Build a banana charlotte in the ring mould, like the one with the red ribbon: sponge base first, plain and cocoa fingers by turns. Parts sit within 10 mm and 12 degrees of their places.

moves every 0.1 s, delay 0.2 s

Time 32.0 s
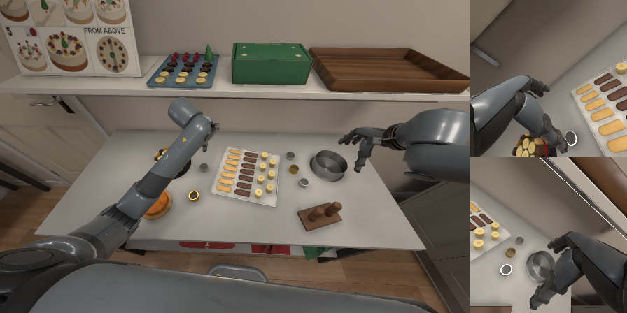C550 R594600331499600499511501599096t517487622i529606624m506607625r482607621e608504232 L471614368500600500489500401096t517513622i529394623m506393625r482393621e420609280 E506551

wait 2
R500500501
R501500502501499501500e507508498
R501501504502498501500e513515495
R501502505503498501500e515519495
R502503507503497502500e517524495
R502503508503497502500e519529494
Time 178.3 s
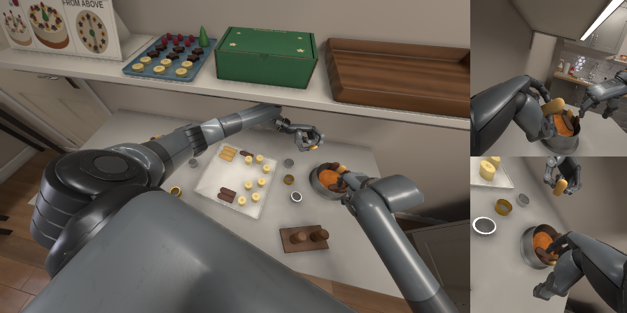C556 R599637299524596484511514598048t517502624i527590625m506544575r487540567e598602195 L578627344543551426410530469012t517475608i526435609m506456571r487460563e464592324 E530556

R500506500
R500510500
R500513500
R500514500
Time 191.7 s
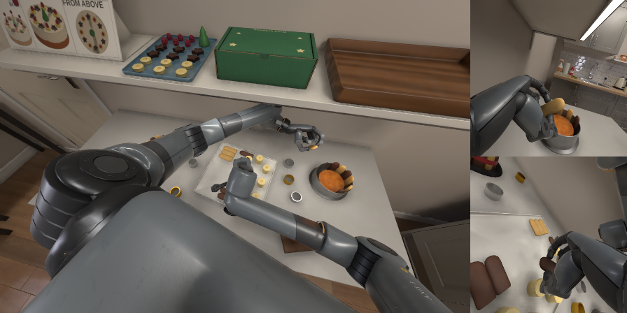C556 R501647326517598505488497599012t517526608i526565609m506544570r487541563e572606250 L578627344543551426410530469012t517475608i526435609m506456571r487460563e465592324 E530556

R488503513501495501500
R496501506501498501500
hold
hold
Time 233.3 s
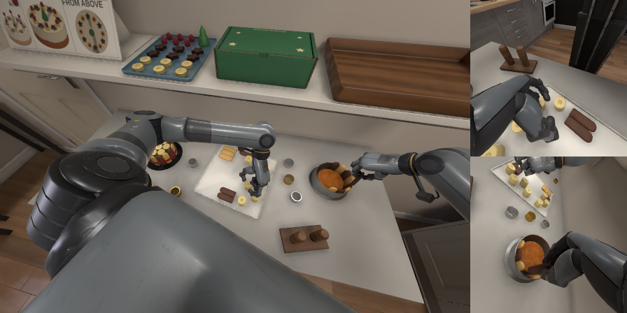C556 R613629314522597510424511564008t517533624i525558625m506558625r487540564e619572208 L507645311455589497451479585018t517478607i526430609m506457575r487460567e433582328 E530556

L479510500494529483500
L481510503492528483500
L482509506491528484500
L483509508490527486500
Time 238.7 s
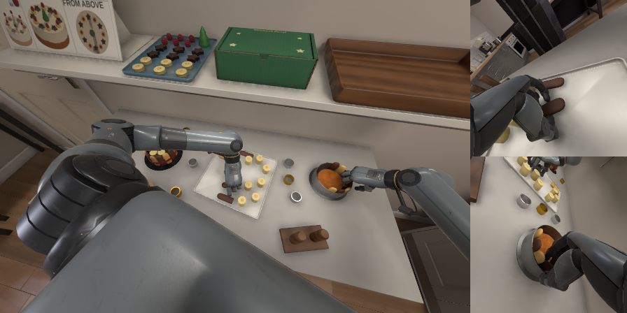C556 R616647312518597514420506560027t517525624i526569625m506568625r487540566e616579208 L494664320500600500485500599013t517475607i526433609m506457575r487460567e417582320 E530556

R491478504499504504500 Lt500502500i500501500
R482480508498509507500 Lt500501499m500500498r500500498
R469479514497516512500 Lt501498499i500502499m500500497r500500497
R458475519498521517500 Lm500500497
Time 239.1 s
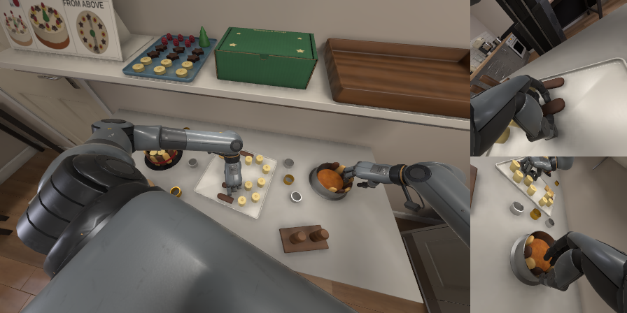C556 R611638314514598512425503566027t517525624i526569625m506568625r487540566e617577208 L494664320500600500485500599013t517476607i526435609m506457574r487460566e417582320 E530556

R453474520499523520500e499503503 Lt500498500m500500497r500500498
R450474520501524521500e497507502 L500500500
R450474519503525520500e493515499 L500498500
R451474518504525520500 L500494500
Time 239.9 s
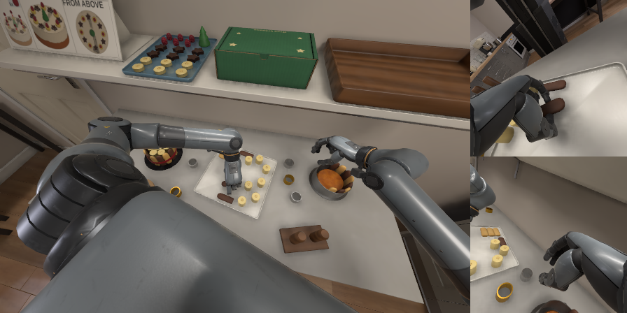C556 R568615331467591526493470595027t517525624i526569625m506568625r487540566e609591209 L494657320500600501485499599012t517474607i526435609m506457570r487460563e416579320 E530556

L514486491502483510500
R499500500 L521487488503475515500
R501501500500500500500 L527486488502471519500
L529486491500470520500
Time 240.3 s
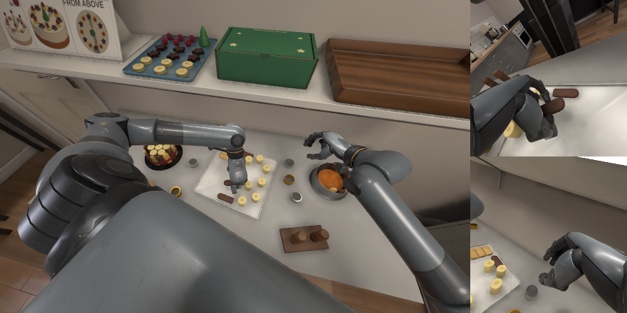C556 R565614332466589530499468595027t517525624i526569625m506568625r487540566e605597209 L499652317485599502463492593012t517474607i526435609m506457570r487460563e418578322 E530556

L531486496498469519500
L532486500496468519500
L534486504493468519500
L535486507491469518500
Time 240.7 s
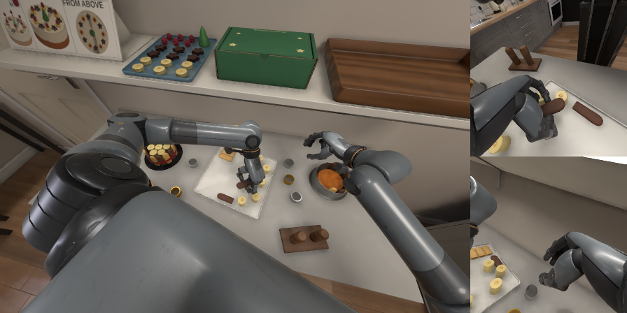C556 R565614332466589530499468595027t517525624i526569625m506568625r487540566e605597209 L511645314459590487429478567012t517474607i526435609m506457570r487460563e430582326 E530556

L537487511489469516500e531501509
L538487515487469515500
L539487519486469513500
L540487521485468512500
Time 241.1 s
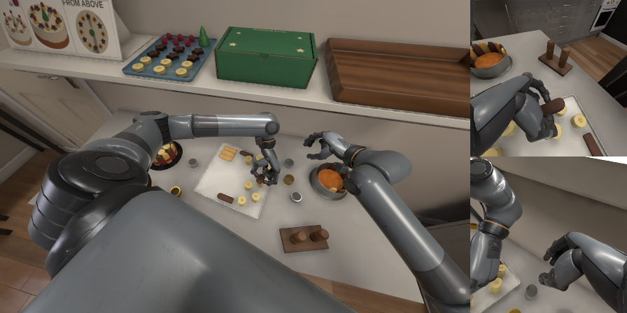C556 R565614332466589530499468595027t517525624i526569625m506568625r487540566e605597209 L530638318453570447412464530012t517474607i526435609m506457570r487460563e444583330 E530556

L541487524483469510500
L542487527482469507500
L542489529483470505500
L539490529484473503500
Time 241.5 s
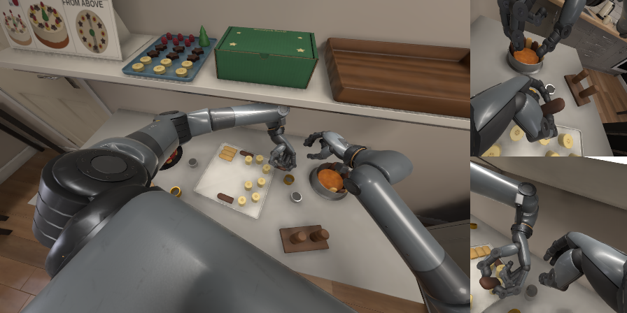C556 R565614332466589530499468595027t517525624i526569625m506568625r487540566e605597209 L546632326473549417411455502012t517474607i526435609m506457570r487460563e457584330 E530556

L528493521488480501500
L516496512494488500500
L506498505498495500500
hold
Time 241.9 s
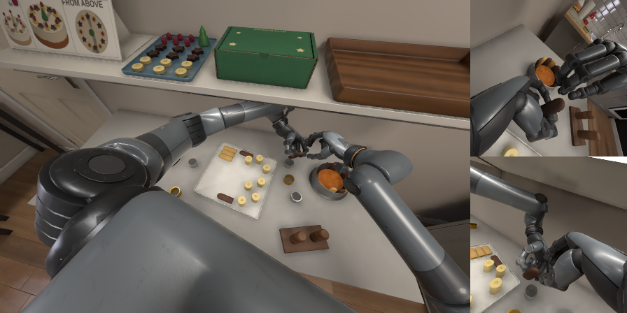C556 R565614332465589530499468595027t517525624i526569625m506568625r487540566e605597209 L561628335500532405414451484012t517474607i526435609m506457570r487460563e465585329 E530556

hold
hold
R498502501500502500500t500504500i500496500m500496500
R496505502499503501500t500504499i500497499m500498499
R494510502499503501500t500505499m500498499r500500498
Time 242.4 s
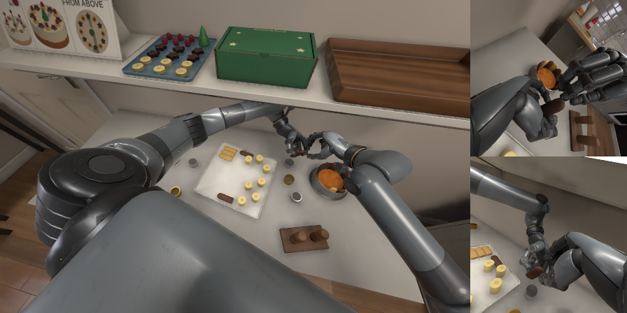C556 R565614332466589530500468595025t517526624i525568625m506568625r487540566e604597209 L561628335500532405414451483012t517474607i526435609m506457570r487460563e465585329 E530556

R493514503499503500500t500501500i500499500m500499500r500500501
R494512503t500502500i500499500m500498500r500500499
R496508502r500500498
R498504501t500499500i500499500m500499500r500500501 L500500500
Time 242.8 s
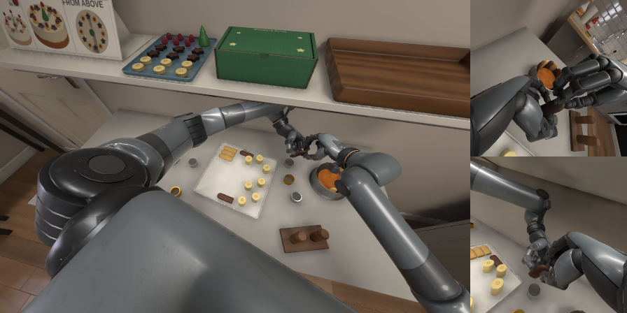C556 R563619334466589530504469595019t517530623i525565624m506565624r487540566e601601210 L561628335500532405414451483012t517474607i526435609m506457570r487460563e465585329 E530556

hold
Rm500501500r500500502
hold
hold
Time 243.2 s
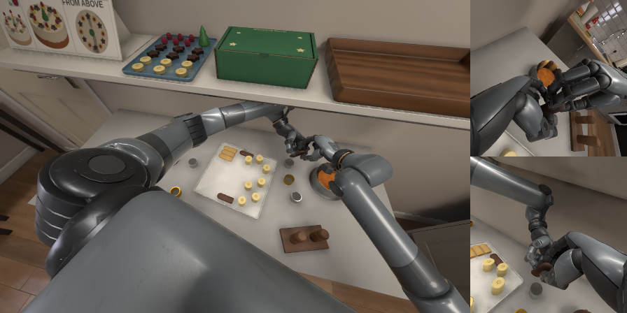C556 R562620334466589530504469595019t517529623i525564624m506565624r487540567e600602211 L561628336500532405414451483012t517474607i526435609m506457570r487460563e465585329 E530556

Rt500504500i500496500m500496500
hold
Rt500504500i500496500m500496500
Rt500504500i500496500m500495500
Ri500496500
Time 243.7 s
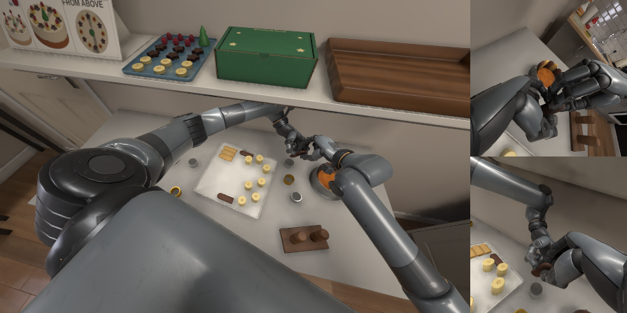C556 R562620334466589530504469595012t517533623i525561624m506561624r487540567e600602211 L561628335500532405414451483012t517474607i526435609m506457570r487460563e465585329 E530556

Rt500499500i500495500m500495500
Rt500502499i500499499m500499499r500500499
Rr500500498
Rr500500497
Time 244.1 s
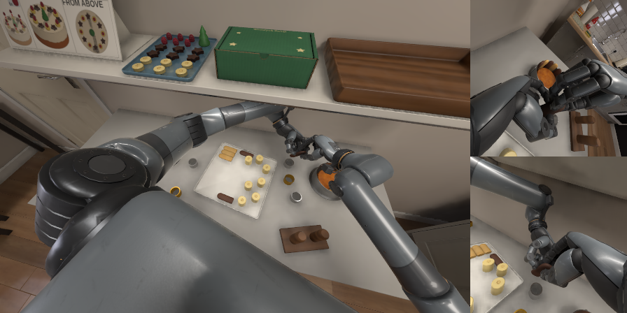C556 R562620334466589530504469595009t517532624i524557625m506557625r487540567e600602211 L561628335500532405414451483012t517474607i526435609m506457570r487460563e465585329 E530556

hold
hold
Li500501500
Lt499500500i500501500
Lt500501500i500499500
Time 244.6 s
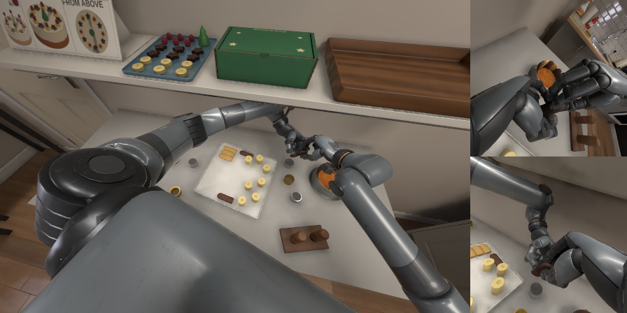C556 R562620334466589530504469595009t517533623i525559624m506559624r487540564e600602211 L561628335500532405414451483012t517474607i526435609m506457570r487460563e465585329 E530556

Lt500502500i500498500
Lt500503501i500497500
Lt500503500i500497500
Li500497500m500500502r500500501
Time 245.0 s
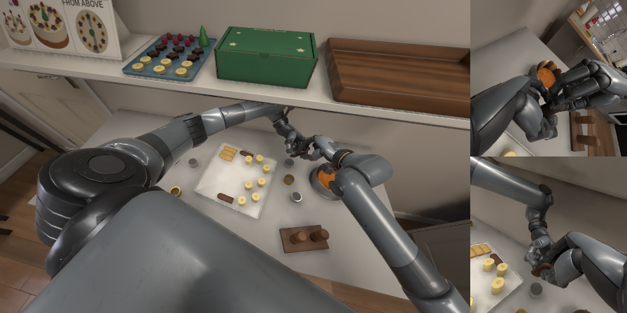C556 R562620334466589530504469595009t517533623i525559624m506559624r487540564e600602211 L561628335500532405414451483015t517476608i526433609m506457570r487460563e465585329 E530556

Lm500500503r500500503
Lm500500503
Lm500500503r500500502
Lr500500501
Lr500500501
R500499499 L500499503
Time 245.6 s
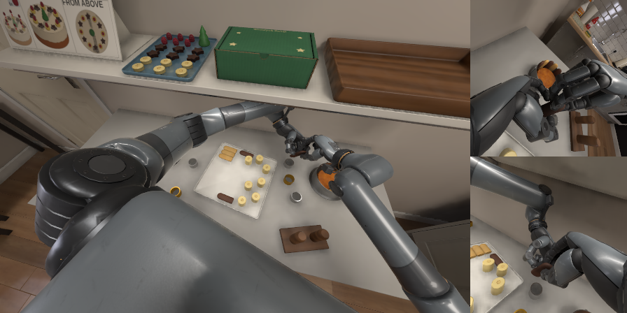C556 R562620334466589530504469595009t517533623i525559624m506559624r487540564e600602211 L561628336500532405414451483018t517478608i526430609m506457575r487460566e465585329 E530556

R501498497 L500497509
R503497493499501500500 L498496511501502500500
R507496487498504499500 L493497509503506500500
R513498484495510497500 L483500502507514500500
R520504484490518494500 L472505492511524499500e499490504
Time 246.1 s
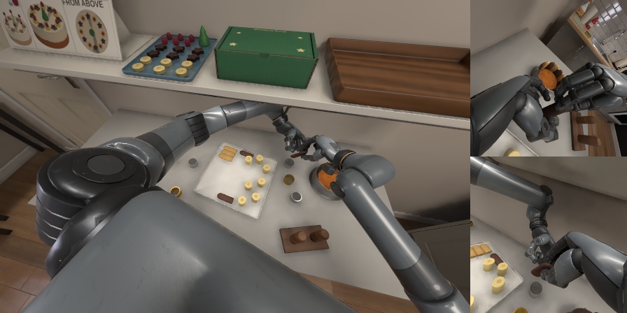C556 R563619332467590530506470595009t517533623i525559624m506559624r487540564e601601208 L560626339498533406414451485018t517478608i526430609m506457575r487460567e468583329 E530556

R525508486487524493500 L465508487514529497500
R528511486484527493500 L462510487515532496500
R530511486483529495500 L462510489514533494500
R532511487482529496500 L463510490513533493500
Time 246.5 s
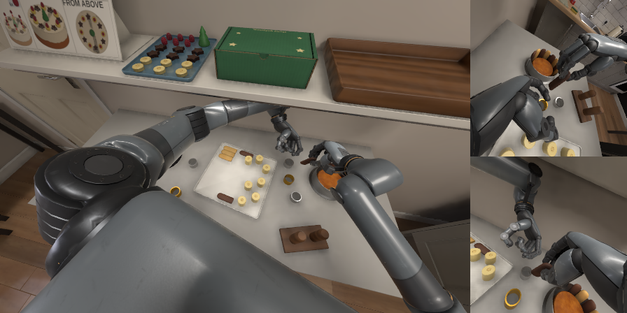C556 R575622324484597520536486592009t517533623i525559624m506559624r487540564e597604207 L544630336463552423412455512018t517478608i526430609m506457575r487460567e465580332 E530556

R531511487482528498500 L463510492512533491500
R529510487483526500500 L464510493511533489500
R523508489486521501500 L465511495510533488500
R514505494491513501500 L466511498509533487500e474496501
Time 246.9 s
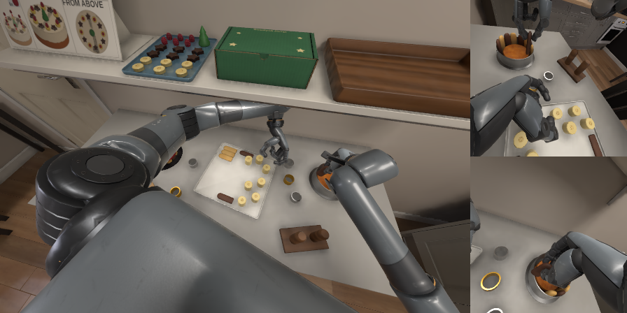C556 R589627317491600500570507571009t517533623i525559624m506559624r487540564e595606215 L527636334442570459420461547018t517478608i526430609m506457575r487460567e456580332 E530556

R507502498496507500500 L466510501507532487500
L467510503505532486500
R500500499 L468511505503533485500
L468511508501533485500
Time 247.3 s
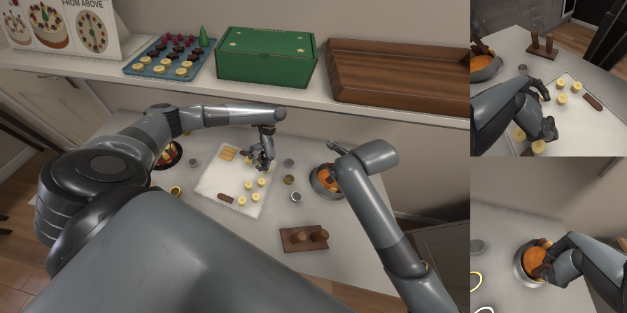C556 R592628315489599493579513560009t517533623i525559624m506559624r487540564e595606219 L512641335447585496444468577018t517478608i526430609m506457575r487460567e444579332 E530556

L469511512499532485500
L471511514497532485500
L472511517496533485500
L473512520494533486500
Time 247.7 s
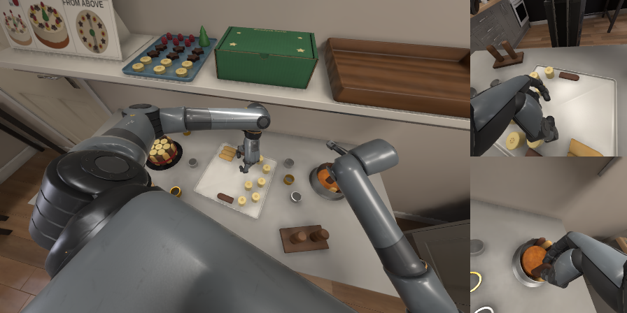C556 R592628315489599493579513560009t517533623i525559624m506559624r487540564e595606218 L500646341472595516481478596018t517478608i526430609m506457575r487460567e432577329 E530556

L476512522493532487500
L478511523492530488500
L483508520493524491500
L490505513495516495500
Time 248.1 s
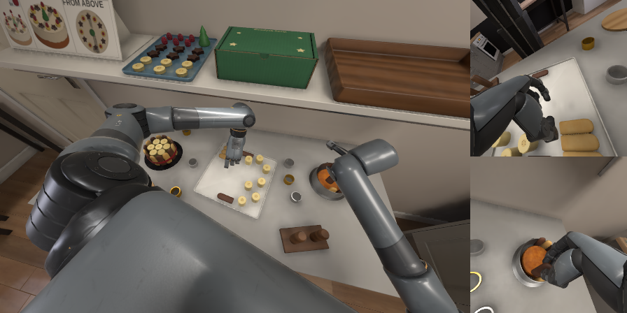C556 R593628315489599493579513560009t517533623i525559624m506559624r487540564e595606218 L491651349496599514520487597018t517478608i526430609m506457575r487460567e427576328 E530556

L496502506498508498500
L499501502
hold
hold
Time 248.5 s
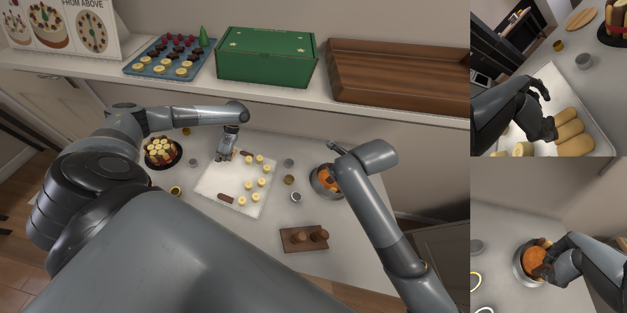C556 R592628315489599493579513560009t517533623i525559624m506559624r487540564e595606218 L487653354505600508538491592018t517478608i526430609m506457575r487460567e427576328 E530556

R500504500 L501505504500494500500
R500509500 L503511507501490500500
R499516500500500499500e500500495 L503516505501492500500
R497521499 L501518503501496499500
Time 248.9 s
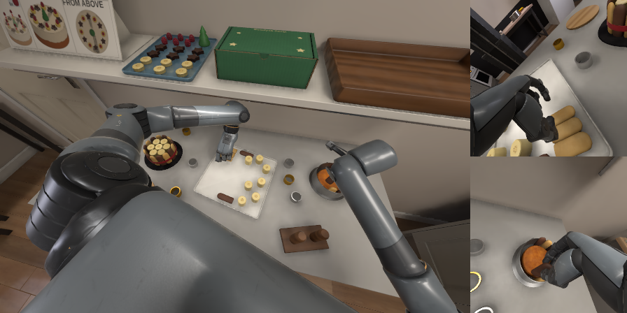C556 R593630315489599493579513560009t517533623i525559624m506559624r487540564e595606218 L488655356505600509531490595018t517478608i526430609m506457575r487460567e428577328 E530556

R497520497 L500515501
R497517496499500500500 L500511499500499500500
R498515497 L499506498499500501500
R499513498 L498503496497500501500
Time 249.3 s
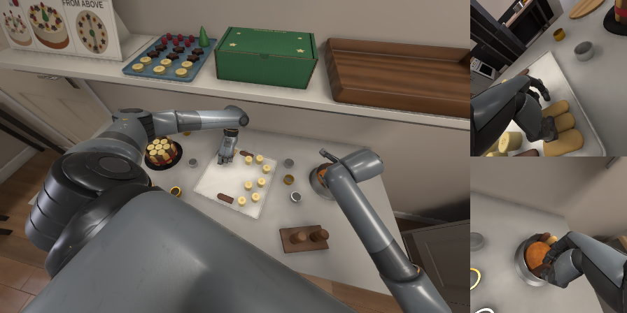C556 R591640314490599492579513560009t517533623i525559624m506559624r487540564e594607216 L488662356505599509527490596018t517478607i526430609m506457575r487460567e430580327 E530556

R500509499 L496503491496500502500
R500504500 L493503487496500502500t501500501
R500502500 L492502485497500501500
R499501500 L493501486498500501500
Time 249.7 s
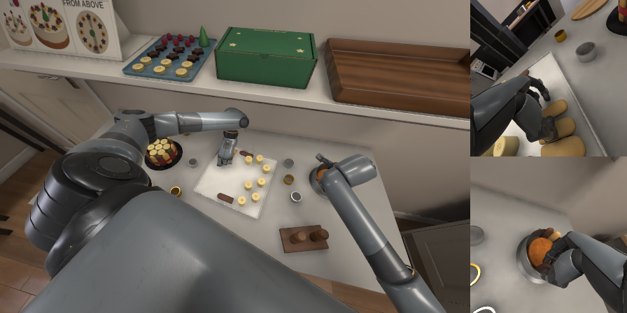C556 R591643314490599492579513560009t517533623i525559624m506559624r487540564e593608214 L486663352502600505527495596018t517478608i526430609m506457575r487460567e429581327 E530556

R499501500 L495501490
R500501500 L498500495501500499500e494495500
R501502500 L500500500505500497500
L501501502507500497500
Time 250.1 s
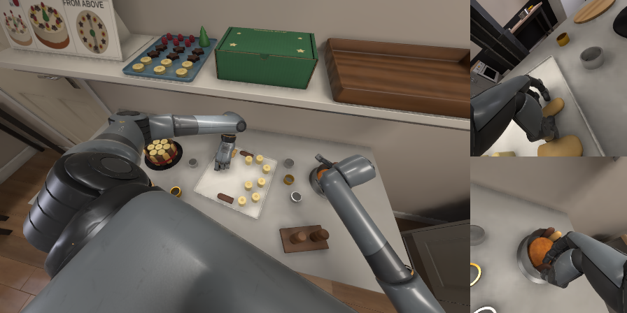C556 R591643314490599492579513560009t517533623i525559624m506559624r487540564e593608214 L484663348503600506527494596018t518478608i526430609m506457575r487460567e426580326 E530556

R500501499 L501501501504500498500
R499502499
Li500499500
R500502500
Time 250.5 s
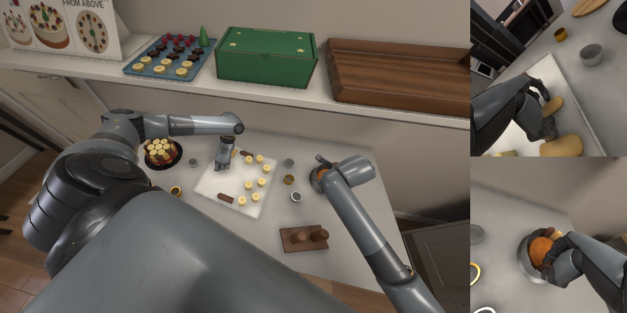C556 R591644314490599492579513560009t517533623i525559624m506559624r487540564e593608214 L485663349505599511527488596018t518478608i526430609m506457575r487460567e424578326 E530556

R500504499501499499500
R500507498503499497500
R500507498503500497500
R499505499502500498500
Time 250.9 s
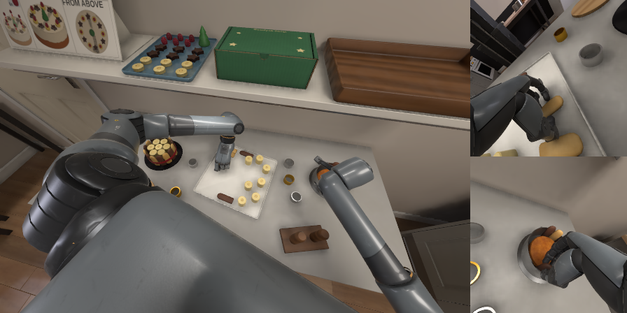C556 R591646313492600494579510561009t517533623i525559624m506559624r487540564e592608212 L485663349505599510527489596018t518478608i526429609m506457575r487460567e424578325 E530556

R499503499501500499500
R500501500
hold
hold
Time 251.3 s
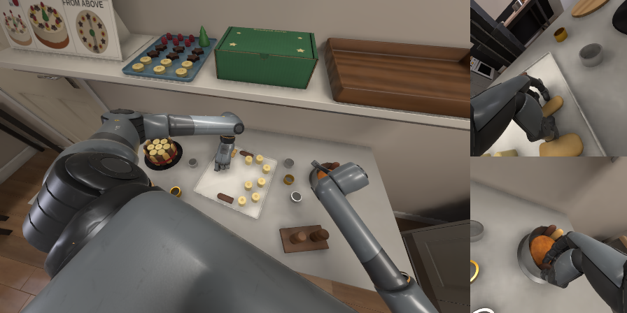C556 R591648313494600496579507561009t517533623i525559624m506559624r487540564e592609211 L485663349505599510527489596018t518478608i526429609m506457575r487460567e424578325 E530556

R500500500
hold
Rt501502500i500500501r500500499 L500500500500499500500
Rt500501500i500500501r500500499 L500500500498495501500
Rt500499500i500500499m500501500r500500501 L501500501495489502500
Rt500498500i500501499m500502500r500500501 L502499501493485502500
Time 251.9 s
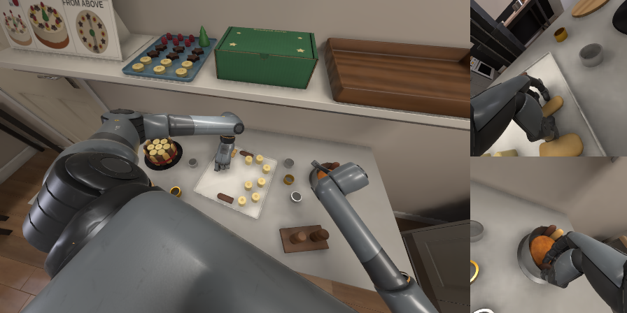C556 R591648313494600496579507561009t517533623i525560625m506559624r487540563e592609211 L485663349504599509524490597018t518478608i526429609m506457575r487460567e424579325 E530556

Rt500498500i500502500m500503500 L502499502493484502500
Rt500497500i500503500m500503500 L501502500495489502500
Rt500494500i501507500m500508500r500500501 L500504499
Ri501507500r500500502
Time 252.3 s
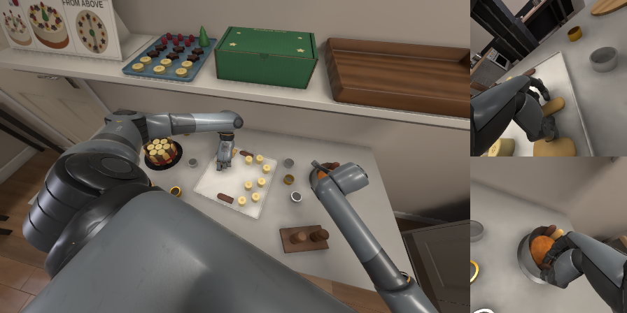C556 R591648313494600496579507561013t517531623i525561624m506561624r487540564e592609211 L485663349501600501505499600018t518478608i526429609m506457575r487460567e426580325 E530556

Rt500496500 L500501500
Lt499500500
Rr500500501
Li500501500
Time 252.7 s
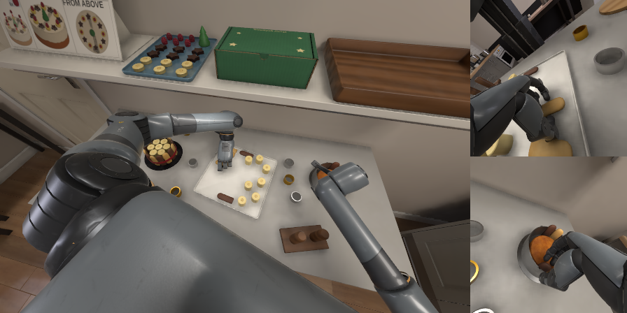C556 R591648313494600496579507561026t517526623i525568624m506568624r487540566e592609211 L485664349500600500504500600018t518478608i526429609m506457575r487460567e426581326 E530556

Lt500501500
Lt500498500i500503500
R500499500 Lt500495500i499505500
R500496500
R500487500 Li499505500
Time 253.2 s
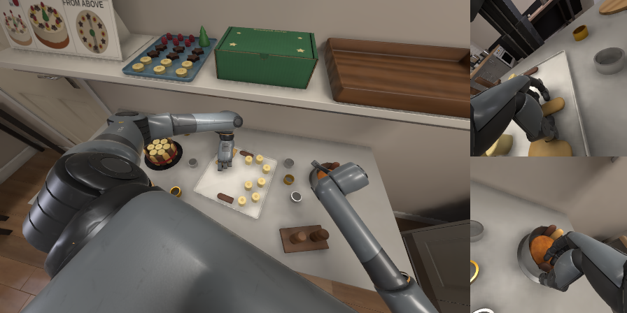C556 R591647313494600496579507561026t517525623i525568624m506568624r487540567e592609211 L485664349500600500504500600015t517476607i526432609m506457575r487460567e426581326 E530556

R498477501500499498500 Lt500502500i500501500
R489472504501496493500e506495510 Lt500501499m500500498r500500499
R477471508502492487500e506494515 Lm500500497r500500497
R463467512504486479500 Lt501498500i500502500
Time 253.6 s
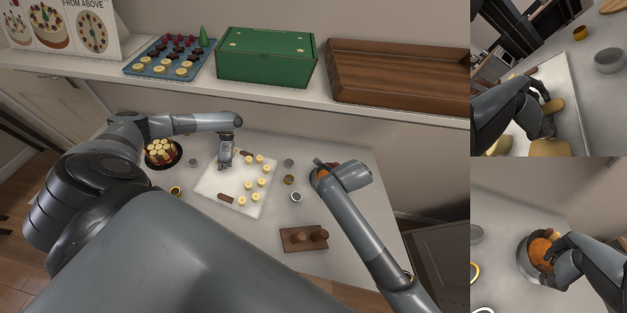C556 R589639314499600497578503563026t517525623i525568624m506568624r487540567e593607213 L485664349500600500504500600013t517475607i526435609m506457574r487460566e426581326 E530556

R457465513506483475500 Lm500500498r500500497
R470477508504489483500 Lm500500498
R490493503
R500501501500499499500 L500499500t500499500
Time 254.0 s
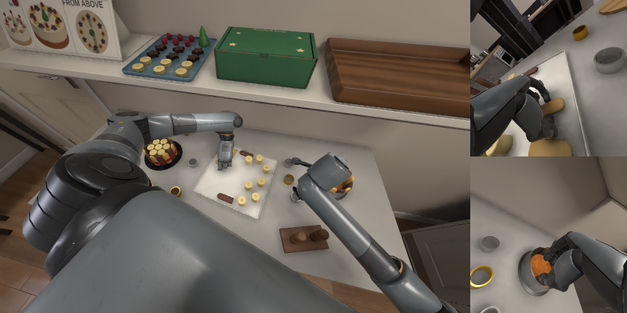C556 R576626318527596505562479576026t517525623i525568624m506568624r487540567e594605222 L485664349500600500504500600012t517474607i526435609m506457571r487460563e427581326 E530556

L500497500
R500500500 L500488500i500502499
L500479499
L502477497499498501500
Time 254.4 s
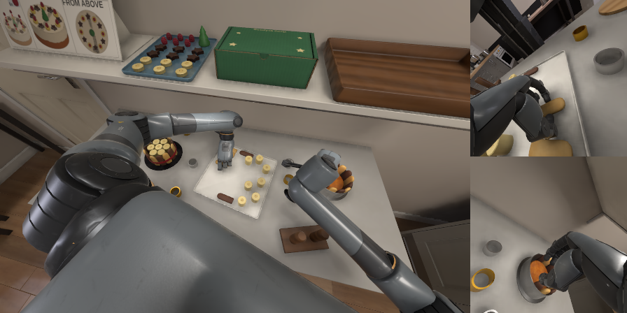C556 R575626319529595506560477576026t517525623i525568624m506568624r487540567e594605222 L485662349500600500504500600012t517474608i526435609m506457570r487460562e425580325 E530556

L506480493498496502500
L515481484496490506500
L525480474493483509500
L534478472490478511500
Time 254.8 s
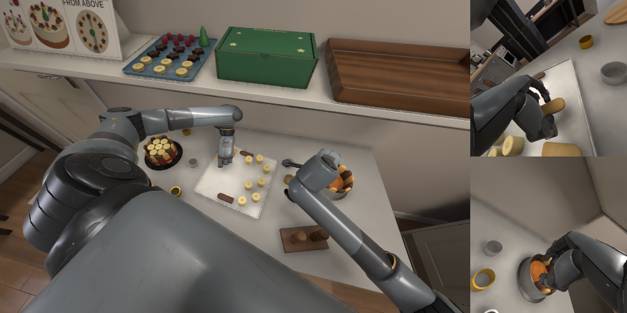C556 R576626319529595506560477576026t517525623i525568624m506568624r487540567e594605223 L487654347497600499499501600012t517474608i526435609m506457570r487460562e424577326 E530556

L539476474488476511500e517502507
L543476480486475510500
L546477487485475509500
L550477494485475508500
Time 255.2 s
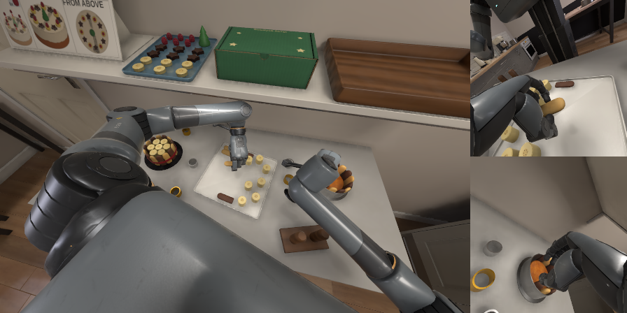C556 R576626319529596506560477576026t517525623i525568624m506568624r487540567e594605223 L502644335485597481465513593012t517474608i526435609m506457570r487460562e431578329 E530556

L552477499485475507500
L555477506484475505500
R497498501501499498500 L559478512484475503500
R478488506505492488500 L560479517484476501500e536502503
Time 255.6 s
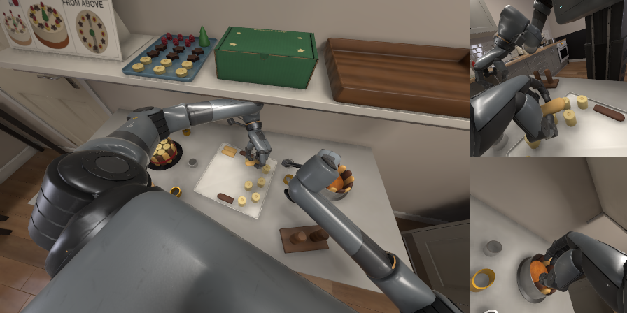C556 R576626319529596506560477576026t517525623i525568624m506568624r487540567e594605222 L524633331486587453432526569012t517474608i526435609m506457570r487460562e443581330 E530556

R459478512510484477500 L556481519486478500500e535499503
R450477514514480473500 L539487516490484499500
R449483514516480473500e498491526 L521493511495491499500
R450489513517480475500e497490525 L509497505
